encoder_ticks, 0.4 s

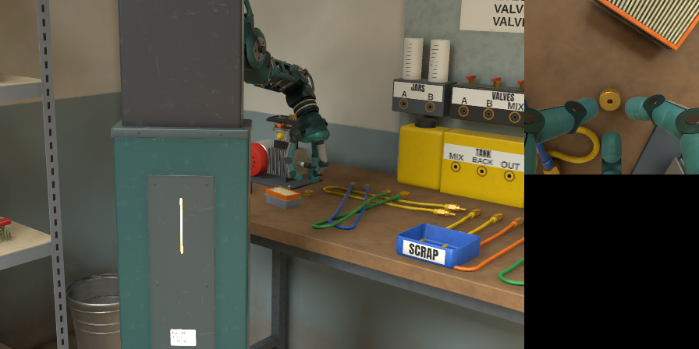R joints 28 25 51 -36 -94 -63, 399 -242 53, 0 0 -100, 79 62 0, 28, tips 0 -22 153, 20 11 153, -19 11 152. Torso joints 818. Base. Camera -1410 -169 505, 97 2 -24, 3 -100 1
2365,2334,2633,1637,976,1335,28,0,-22,153,20,11,153,-19,11,152,818,0,0,2048

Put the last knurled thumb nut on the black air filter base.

2365,2354,2560,1638,1017,1367,29,0,-22,153,20,12,153,-19,12,152,818,0,0,2048
